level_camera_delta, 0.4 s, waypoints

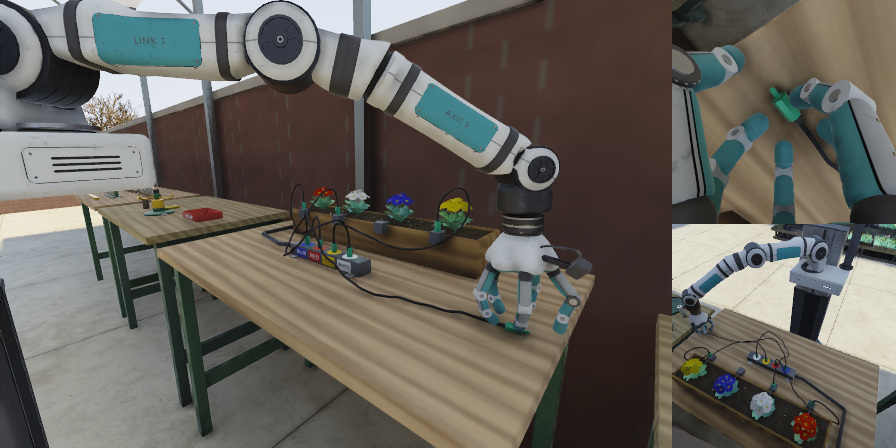R 306 285 493, 3 100 -3, -78 4 63, 75, tips 0 -59 146, 20 -7 147, 23 31 146, -23 31 146, -21 -7 148. Base. Camera 1119, -1 22 97, 100 3 0

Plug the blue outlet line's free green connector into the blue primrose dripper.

R491518506500500500501t500501500i495502500m500500500r500500500l504501500
